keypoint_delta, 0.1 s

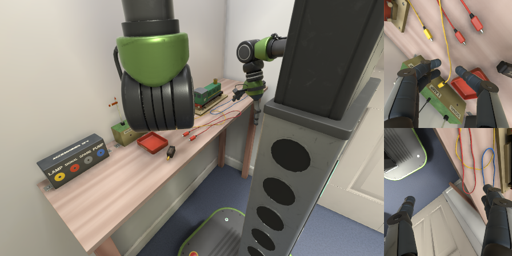R 209 380 702, -7 94 32, -39 -32 86, 126, tips 0 -75 146, 12 74 147, -12 74 147. L -98 382 641, -8 90 42, -3 42 -91, 27, tips 0 23 146, 12 -21 147, -12 -22 147. Base. Camera 464, -3 55 83, 100 5 0

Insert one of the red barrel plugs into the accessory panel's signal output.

R500500500i500500500m500500500 L519496497515499506496502496t500500500i500500500m500499500
